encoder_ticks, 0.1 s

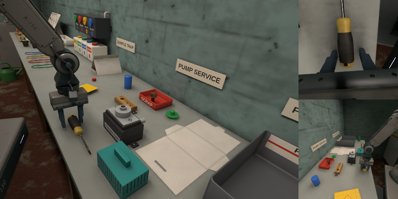R joints -17 7 0 140 0 34 89, 353 86 16, -1 0 -100, -96 -30 1, 49. Torso joints 407. Base. Camera 403 -480 400, 35 82 -46, 93 -35 10
1858,2123,2045,3639,2049,2433,3061,49,407,0,0,2048

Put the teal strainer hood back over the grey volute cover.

1859,2118,2045,3638,2051,2439,3060,49,407,0,0,2048
